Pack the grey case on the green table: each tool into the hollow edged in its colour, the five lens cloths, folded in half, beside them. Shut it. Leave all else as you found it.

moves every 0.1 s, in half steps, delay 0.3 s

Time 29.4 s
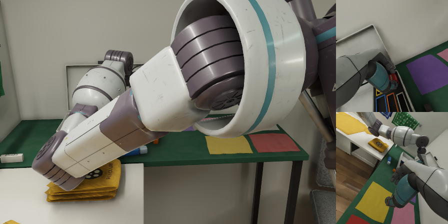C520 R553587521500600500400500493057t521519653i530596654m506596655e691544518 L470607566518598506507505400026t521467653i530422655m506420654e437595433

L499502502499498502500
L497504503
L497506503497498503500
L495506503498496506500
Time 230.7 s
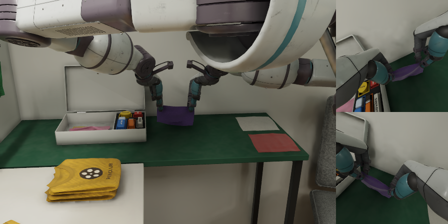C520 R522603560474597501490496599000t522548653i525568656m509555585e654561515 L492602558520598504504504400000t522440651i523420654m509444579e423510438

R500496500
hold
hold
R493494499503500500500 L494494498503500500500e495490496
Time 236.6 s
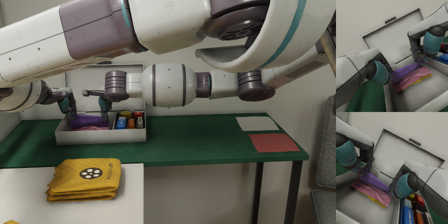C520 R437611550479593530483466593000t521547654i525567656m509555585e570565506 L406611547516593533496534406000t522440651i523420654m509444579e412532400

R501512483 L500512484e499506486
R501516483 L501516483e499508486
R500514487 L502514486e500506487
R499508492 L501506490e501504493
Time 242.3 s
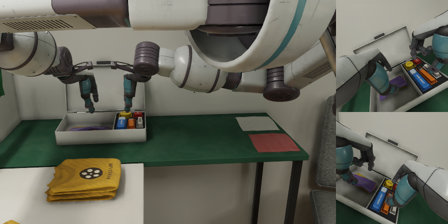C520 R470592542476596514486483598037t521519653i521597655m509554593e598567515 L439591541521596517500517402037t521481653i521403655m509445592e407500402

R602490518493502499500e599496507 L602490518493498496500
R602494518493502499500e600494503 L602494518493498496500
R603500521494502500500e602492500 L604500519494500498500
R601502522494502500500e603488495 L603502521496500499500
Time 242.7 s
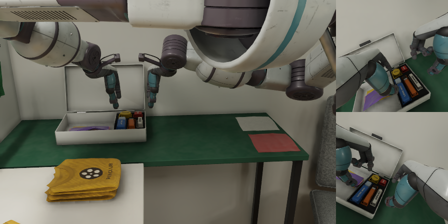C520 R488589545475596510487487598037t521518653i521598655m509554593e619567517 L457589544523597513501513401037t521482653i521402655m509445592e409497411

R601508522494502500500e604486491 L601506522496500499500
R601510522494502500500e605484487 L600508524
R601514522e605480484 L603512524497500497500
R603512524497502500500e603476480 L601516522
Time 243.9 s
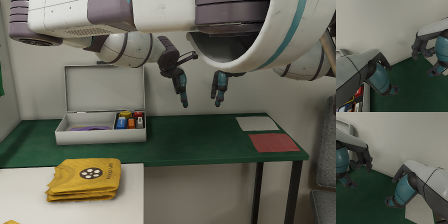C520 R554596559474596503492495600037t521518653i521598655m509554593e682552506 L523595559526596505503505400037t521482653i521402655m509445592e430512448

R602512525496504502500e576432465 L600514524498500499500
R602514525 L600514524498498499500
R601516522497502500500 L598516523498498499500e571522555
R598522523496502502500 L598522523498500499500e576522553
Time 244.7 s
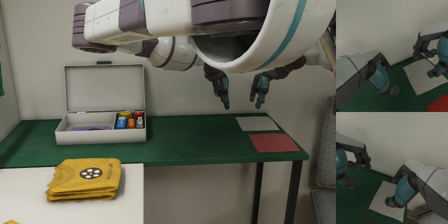C520 R595604568473596499496500600037t521518653i521598655m509554593e710526491 L564604569527596501503500400037t521482653i521402655m509445592e459522472

R535560508 L533558507500498500500e541540511
R522546505499502502500 L520546504500498500500e529532506
R513534503 L514534502
R506518502500500500500 L507520501
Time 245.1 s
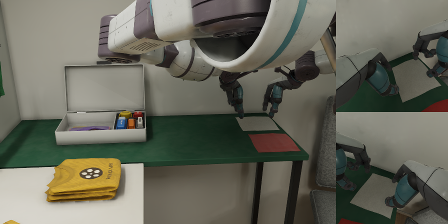C520 R604615571473596499496500600037t521518653i521598655m509554593e714523488 L573615571527596500504499400037t521482653i521402655m509445592e471530476

R503514500 L503514500
R500510500 L500510500
R500510500 L500510500
R500510500 L500510500
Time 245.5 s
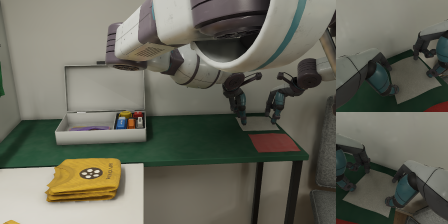C520 R606621571472596498496501600037t521518653i521598655m509554593e713525487 L575620571527596500504498400037t521482653i521402655m509445592e474534477

R500510500 L500510500
L500506500
R500502500
Li500499500
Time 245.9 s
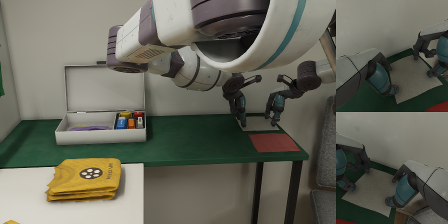C520 R606623571472596498496501600037t521518653i521598655m509554593e713526487 L575622571528596500504499400037t521482653i521403655m509445592e474535476

R500502500
Rt500504500i500498499 Lt500496500i500502500
Rt500507500i500494500 Lt500493500i500505500
R500504500t500510500i501491500 Lt500490500i501509500
Rt500510500i501488500 Lt500490500i501512500
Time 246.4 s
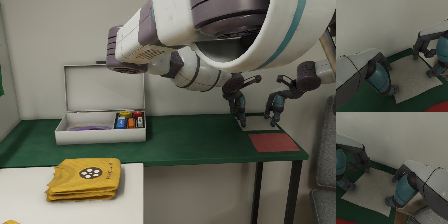C520 R606623571472596498496501600037t521519653i521598655m509554593e713527487 L575622571528596500504499400037t521481653i521403655m509445592e474535476

Rt500502500i500496500m500500499 Lt500499500i500503500
Rt501505499i501493499m500500497 Lt501495499i501507499m500500497
Rt501508498i501492498m500499496 Lt501493498i501509498m500501496
Rm500500496
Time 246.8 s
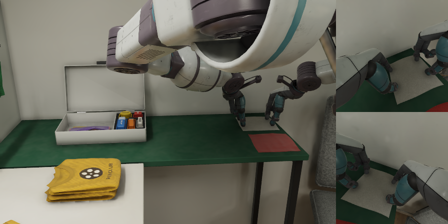C520 R606623571472596498496501600023t521528653i522590655m509554593e713527487 L575622571528596500504499400024t521471653i522409655m509445592e474535476

Ri501494499m500500496 Lt500495499i501506499m500500496
Rt500503500m500500496 Lt500497500i501504500m500500496
Ri500498500m500500496 Li500503500m500500496
Rt500503500i500497500m500500496 Lt500498500i500503500m500500496
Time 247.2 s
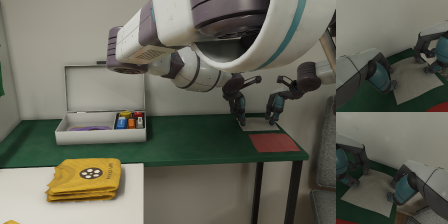C520 R606623571472596498496501600013t522535652i523583653m509554588e713527487 L575622571528596500504499400013t522465652i523416653m509446588e474535476

Rt500503500i500497500m500500496 Lt500497500i500504500m500500496
R499494502t500501500i500500501m500500496 L500492500t499506501i499495501m500500507
R499482502t499493501i499505501m500500505 L500480500i499493502
R500478500m500500508 L500478500i499494501
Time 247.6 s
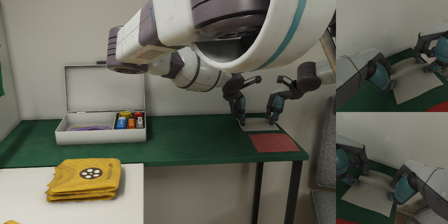C520 R606623571472596498496501600009t522538652i523580653m509554583e713527487 L575622571528596500504499400009t522462652i523420653m509446583e474535476

R501486498t499494501 L500488500i500499500
Lm499499503
Rm499500503 Li500501500
hold
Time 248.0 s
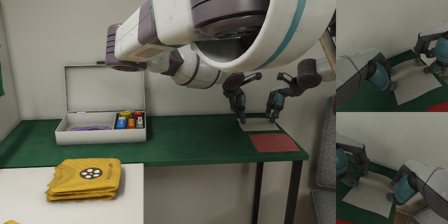C520 R606620571472596498496501600017t521532653i523585654m509554588e713525487 L575619571528596500504499400018t521469653i522414655m509446591e473534476

Rm500500503
Rt500502500 L501500498t500499500i500502500
R500500494t500504500i500497500 L501500493t500496500i500504500
R500500487t500503500i500498500 L501500490t500498500i500504499m500500499
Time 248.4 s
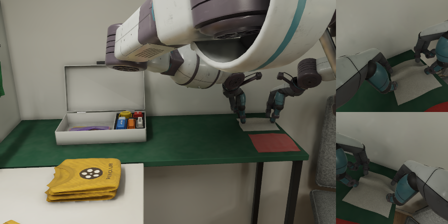C520 R606620571472596498496501600018t521531653i523585654m509554592e713525487 L575619571528596500504498400019t521469653i523414655m508445593e473534476

R501500483t500500501i500501500 L500500487t500501501i500501500m500501500e493494499
R502500486t500501500i500498500 L500498487t500499500i500501500e496492499
R501502490t500502500 L501502493t500498500i500503500m500500499e498498499
R501504496t500502500i500500501 L500506497t500499500i500501500m500499500
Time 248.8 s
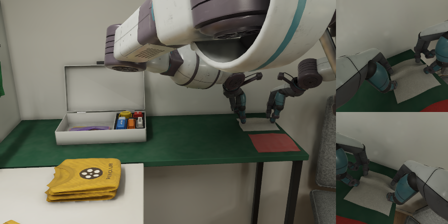C520 R606620569472596498496501600015t521533653i523583654m509554592e714524487 L575619569528596500504499400015t521467653i523418654m508445593e472533476

R501510498t500501500i500501500 L500510500t500498500i500502500
R500506503t500504499i500497499 L499506502t500499500i500499500m500500501
R499506502t500499500i500498500 L499506502
R498506499t500499500 L501508498
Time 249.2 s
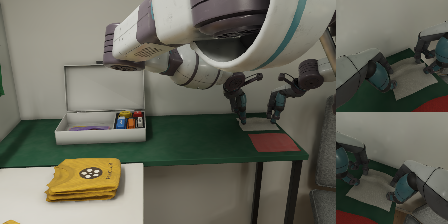C520 R607621567472596498496501600013t521535653i523583655m509554592e714524486 L575620568528596500504498400013t521466653i523419655m508445593e472534476

R500508497 L501508498
R500506500 L500506500
R500508500 L500508500
R500506500 L500506500
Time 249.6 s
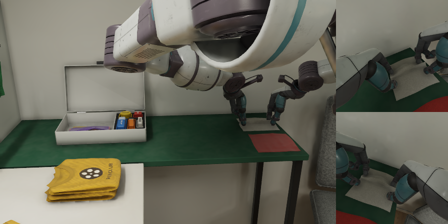C520 R606622567472596498496501600012t521535653i523581655m509554592e714525486 L575621568528596500504498400013t522465653i523419655m508446593e473534476

R500506500
hold
L500502500
hold
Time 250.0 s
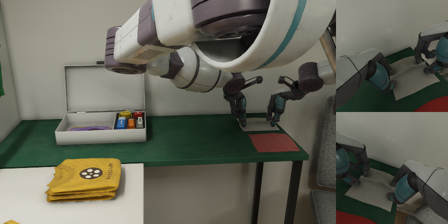C520 R606623568472596498496501600013t521535653i523581655m509554592e714525486 L575622568528596500504499400013t522465653i523419655m508446593e473535475

R500504500t500498500i500502500 Lt500503500i499497500
R500500500t500494500i499506499 L500498500t500506500i499493500
R500496500t500492500i499508499 L500494500t500506500i499492500
R502494501t500492500i499508500 L500492503i499492500
R500492503t500497500i500502500 L500492503497500500500i500498500
R500494503497500500500t500501500 L499494504i500501500
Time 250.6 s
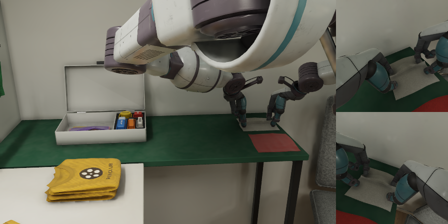C520 R606622568472596498496501600022t521529653i522587654m509554592e714525486 L575621568528596500504499400022t521471653i522412655m508446593e473535475

R499496504i500498500 L499496504
R499500504497500500500 L499500504497500500500i500502500
R499500504497500500500 L500502506
R500502506 L500504506
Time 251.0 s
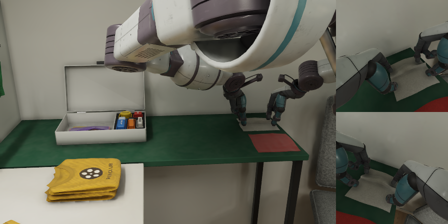C520 R606621568472596497496502600023t521528653i522588654m509554592e714525487 L575620569527596499504497400023t521471653i522411655m508446593e473534476

R500506503498500499500 L502506501498500499500
R500510500 L500508500
R500508500 L500508500
hold
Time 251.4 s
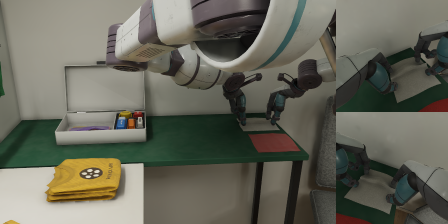C520 R606622569472596495496504600022t522528653i522588654m509554592e713525487 L575621570528596497504496400022t521471653i523412655m508446593e474534476

hold
R500504497t500501500 L500502497t500499500i500501500
R501504496t500504500i500497500 L501502496t500496500i500504500
R500504494 L500504494
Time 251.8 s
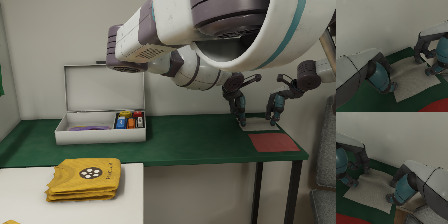C520 R606622569473596496496504600022t522528653i522587654m509554592e713526487 L575622570528596497504496400022t521471653i523412655m508446593e474534476

R500504494t500504500 L501504493t500496500i500505500
R501504493t500504500i501495500 L501504493t500496500i501506500
R501504493t500504500 L501504493
R501504493i501495500 L500504494t500497500i501507499e499494502
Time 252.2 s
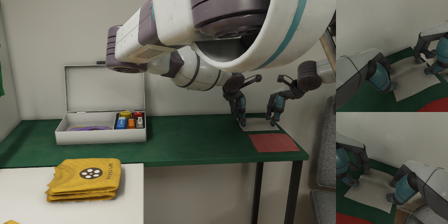C520 R606622568473596496496503600018t522532653i522588655m509554592e713526487 L575622569528596497504496400018t522467653i522413655m508446593e473535476

R500504494t499503500i500494500 L500504494t500497500i501507499
R500504494t499503500i500493500 L500504494t500497500i500507500
R500504494t500503500i501493499 L500502494t500497500
R501506493t500503500i501491499 L501502493t499497500i500506500
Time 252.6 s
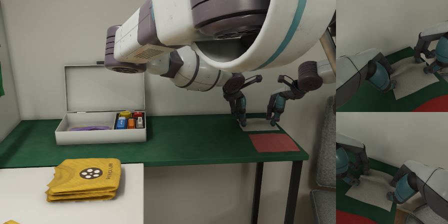C520 R606622567473596496496503600013t522536653i523586655m509554592e714525487 L575622568528596497504496400011t522464653i524418655m508446593e473534476

R501504493t500503500i501492499 L501504493t500497500i501508499
R498504493t500503500 L500504494t500496500i501508499
R498504493t500503500i501494500 L500502494t500496500i501507499
R498504493t500504500i501495500 L500502494t500496500i501506500
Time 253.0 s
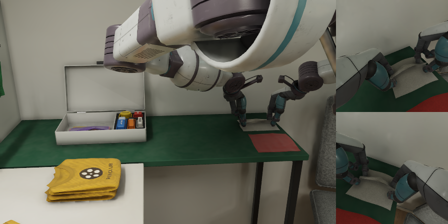C520 R607622566473596496496503600007t521540653i523580655m509554592e714525486 L575622567528596497504496400006t521460653i523423655m508446593e472534475

R499504492t500504500i501494500 L500502494t500496500
Rt500504500i501492499 L500502494t500496500i501505500
R500504494t500504500i501493499 L500502494t500495500i501507499
Rt500504500i501493499 Lt500495500i501508499
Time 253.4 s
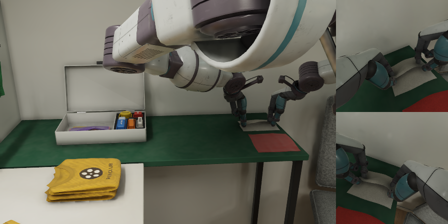C520 R607622565473596496496503600000t522545653i524575656m509554592e714525486 L575622566528596497504496400000t522456653i525428656m508446593e472535475

Rt500504500i500494500 Lt500494499i501509498
Rt500504500 Lt500494500
Rt500504500i501494499 Lt500496499i500502499
Rt500505500i501493498 Lt500495498i500506498m500500499
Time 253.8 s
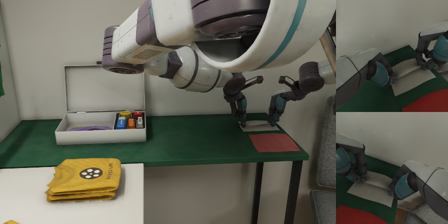C520 R606623565473596496496503600000t522549653i525569656m509554592e714524486 L575622565528596497504496400000t521452654i525434656m508446593e471535475

Ri501496499 Lt500494498i501508498m500501496
R500500500t500506498i501492498m500500499 L500498500i501507498
R500496500t501510496i502488496m500500496 L500494500m500500496
R500488500t501511496i502487496 L500486500t501494498m500500497
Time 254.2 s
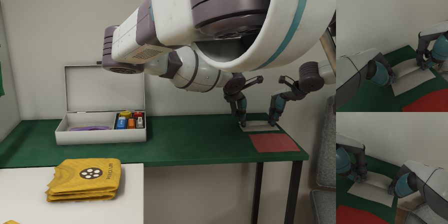C520 R606622565473596495496504600000t522550654i525568656m509554592e714524486 L575622565528596497504496400000t521452654i525434655m508446592e471535475

R500478500t500510497i501490497m500500496 L500478500m500500497
R500472500t500507498i500493498m500500496 L498474499i501507498m500499497
R498472499m500500496 L498472499e493480505
R498472499503498500500 L498472499502500501500e492478504
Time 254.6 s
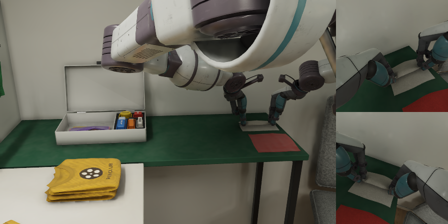C520 R606620564473596495496504600000t521549654i525567656m509554588e715523486 L575619565528596497504496400000t521452654i525434655m508446587e471533475

R497472500 L498472499504500501500t500493498i501507498m500500499e490482502
R497472500503496500500 L497474497504502501500
R494472498503496500500 L495474496504500501500i501508498m500500498
R494472498506496500500 L494470498504500501500
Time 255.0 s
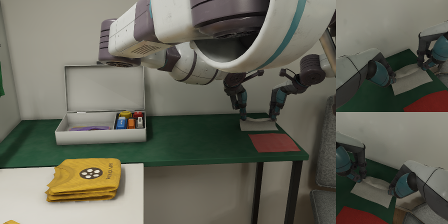C520 R606614564473596497495502600000t521549654i525566656m509554585e716520486 L575613565527596498504497400000t521452654i525434656m508445585e469530475

R497474497 L494472498504500501500
R497474497504496498500 L494474498504500501500t501492498
R496472499504496498500 L495474496504500501500i501508498m500500499
R496472499506496500500 L495474496504500501500e491484498
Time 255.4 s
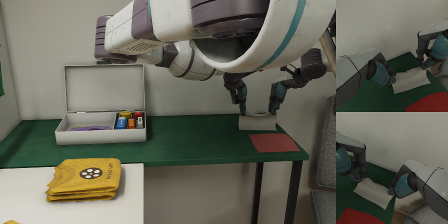C520 R605609564473596499493499600000t521549654i525566656m509554585e717517485 L574607564527596502504501400000t520452654i525435655m508445583e466527475

R496474499 L497476497504500501500e493482499
R496478499503498500500 L496480499t502490497i501508497m500500499
R496486499503498500500 L497488497502500501500
L498492499t502490497i501506498m500500498
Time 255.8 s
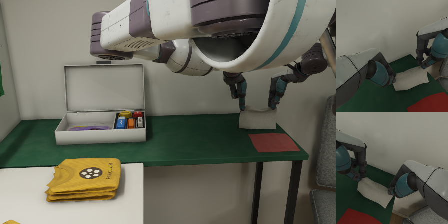C520 R604602564474596501491496599000t521549654i525566656m509554585e718513485 L573602564526596505504504400000t520452654i525437655m508445582e464524474

R500498500 L500496500t503489497i501506498
Lt503487497i501507498m500499498
Lt502496499i499496501m500499500
Lt503496499m500501505
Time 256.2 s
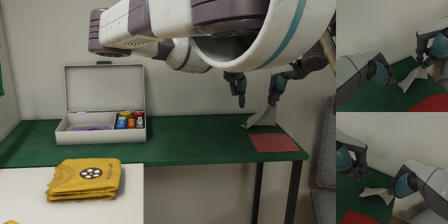C520 R604601564474597502490495599000t521549654i525566656m509554585e718513484 L572600563525597506504505400000t519452654i526439654m508445580e463523474

R500500500 Lt503495499i500501500m500501508
Lt503490498i501508498m500501504
Lt503494499i501505499m500500499
Lt502497499i500502499m501500500
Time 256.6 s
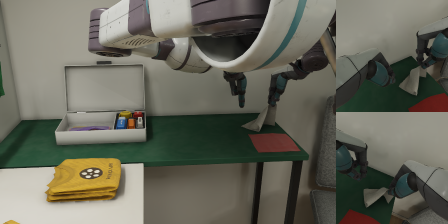C520 R604601564474596502490495599000t521549654i525566656m509554585e718513484 L572600563525597506504505400000t519450653i525435655m508446586e463523474

Lt502499499i500499500m500500503
Lt502497499i500502500m500500505
Lt502495499i501504499
Lt502495499m500500499
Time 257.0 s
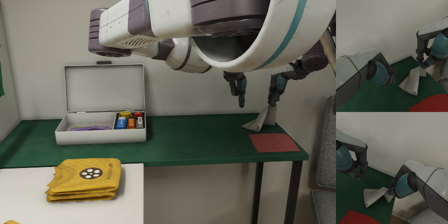C520 R604601564474596502490495599000t521549654i525566656m509554585e718513484 L572600563525597506504505400000t519450653i525434655m509446587e463523474

Lt502498500i500501500m500500499
Lt502499499i500498500m500500501
Lm500500503
Lt502496498i501502499m500500503
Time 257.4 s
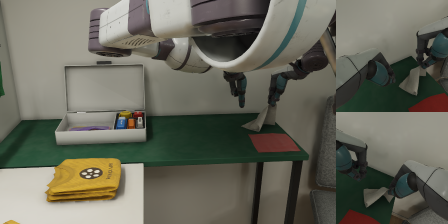C520 R604601564474596502490495599000t521549654i525566656m509554585e718513484 L572600563525597506504505400000t519451654i525435655m509446588e463523474

Li501504499m500500501
R498494499 L496500499501500498500t501504500i499496501
R497488497 L490498497500500497500t501517501i498485501m500500501
R493482496t501508498 L483496496498502496500t501522501i497476500m500500502
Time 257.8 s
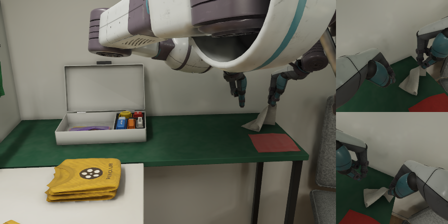C520 R604601564474596502490495599000t521549654i525566656m509554585e718513484 L572600563525597506504505400000t520450653i526434655m509446591e463523474

R490476494 L478494495498502493500t500520500i497480499
R488470495499500502500i501494498 L471494491498500493500
R487464494 L468494489496500492500
R485462493 L465492489498502490500e462492476
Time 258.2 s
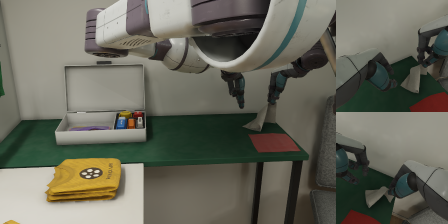C520 R603597563474596502490495599000t521549654i525566656m509554585e718512484 L570599563528596505503504400020t521470654i523413655m509446592e460524472

R485462490497498500500i501493498 L464494490498502490500
R484462491 L464494490498502490500
R480462493 L464494490496502492500
R474468491499500502500 L461496491496500492500t501500500
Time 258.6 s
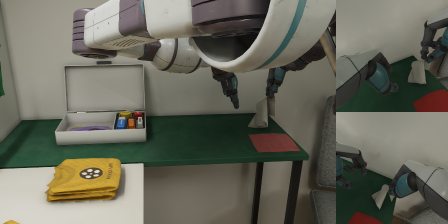C520 R600589561473596501489496599000t521549654i525567656m509554585e718510485 L562598560535594503503502400027t521475653i522409655m509446593e452523467

R469472490 L462496492498500490500e467492475
R466476490499500502500 L464496490498500490500
R464480490497500500500 L461494491499500492500
R461486491496500502500e479526522 L464496490499500492500
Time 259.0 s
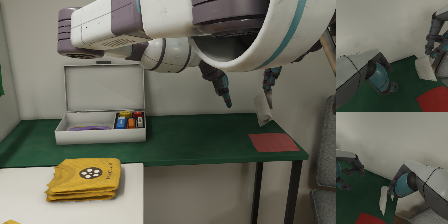C520 R595583560472596501489496599000t521549654i525567656m509554585e717511486 L555597558540592501502501400027t521475653i522409655m509446593e445522461

R461490491 L461498491499500492500t500499500
R458492491499500502500 L462496492499500492500
R459496489499500502500 L462498492501500490500
R458496491 L462498492501500490500
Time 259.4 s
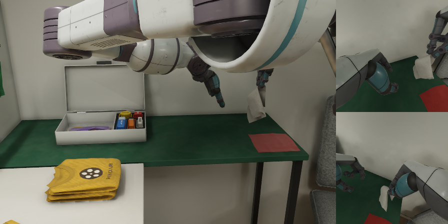C520 R586579557471596499489498599000t521549654i525567656m509554585e714516490 L547595556546589501502500400026t522474653i522409655m509446593e439521455

R458494491499500502500 L462498492499500492500
R458494491 L462496492499500492500e475484477
R461496491499500502500 L465496492499502492500
R466498490 L470498493500500494500
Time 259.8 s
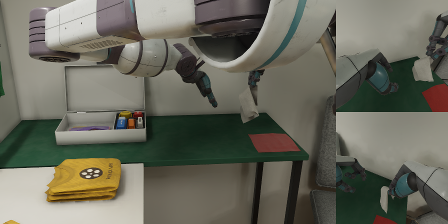C520 R577578555470595498490499599000t521549654i525567656m509554585e708524494 L539595554551586501502500400026t522474653i522409655m509446593e433522449

R474496494499500502500 L477498493501500496500
R481498495 L483498496501500496500
R487498497 L487498497
L496500499498500499500
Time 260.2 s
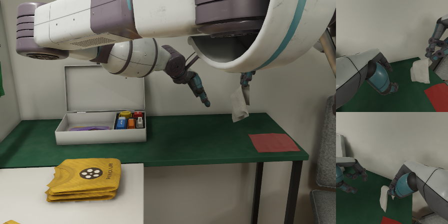C520 R571577554469595497490499599000t521549654i525567656m509554585e703530498 L534594553555584501502500400026t522474653i522409655m509446593e429519445

hold
R500500500
hold
hold
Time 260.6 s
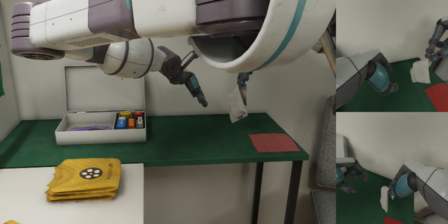C520 R570577553469595497490500599000t521549654i525567656m509554585e702532499 L533594553556583501502500400026t522474653i522409655m509446593e428519444

hold
hold
hold
R497496503 L497496497501498498500
